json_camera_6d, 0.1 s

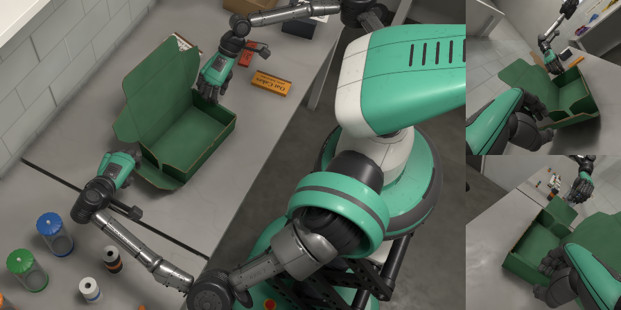R -43 -174 1539, -6 53 85, -59 66 -46, 24, tips 15 27 124, 21 65 125, 4 66 125, -13 67 122, -27 69 109. L -253 44 1323, 6 14 99, -33 94 -11, 21, tips 15 -29 124, 21 -65 126, 4 -65 125, -12 -65 122, -28 -68 109. Base. Camera 1321, 6 -52 -85
{"right": {"position": [-0.043, -0.174, 1.539], "rotation": [0.805, 0.527, -0.273, -0.590, 0.664, -0.459], "gripper": 0.024, "thumb": [0.015, 0.027, 0.124], "index": [0.021, 0.065, 0.125], "middle": [0.004, 0.066, 0.125], "ring": [-0.013, 0.067, 0.122], "little": [-0.027, 0.069, 0.109]}, "left": {"position": [-0.253, 0.044, 1.323], "rotation": [0.942, 0.319, -0.107, -0.330, 0.938, -0.110], "gripper": 0.021, "thumb": [0.015, -0.029, 0.124], "index": [0.021, -0.065, 0.126], "middle": [0.004, -0.065, 0.125], "ring": [-0.012, -0.065, 0.122], "little": [-0.028, -0.068, 0.109]}, "base": [0.000, 0.000, 0.000]}

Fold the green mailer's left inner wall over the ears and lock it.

{"right": {"position": [-0.042, -0.170, 1.549], "rotation": [0.806, 0.524, -0.275, -0.590, 0.674, -0.445], "gripper": 0.028, "thumb": [0.015, 0.028, 0.124], "index": [0.021, 0.071, 0.127], "middle": [0.004, 0.068, 0.126], "ring": [-0.013, 0.067, 0.122], "little": [-0.027, 0.069, 0.109]}, "left": {"position": [-0.262, 0.063, 1.338], "rotation": [0.942, 0.319, -0.108, -0.329, 0.938, -0.105], "gripper": 0.021, "thumb": [0.015, -0.029, 0.124], "index": [0.021, -0.065, 0.126], "middle": [0.004, -0.065, 0.125], "ring": [-0.012, -0.066, 0.122], "little": [-0.027, -0.067, 0.109]}, "base": [0.000, 0.000, 0.000]}
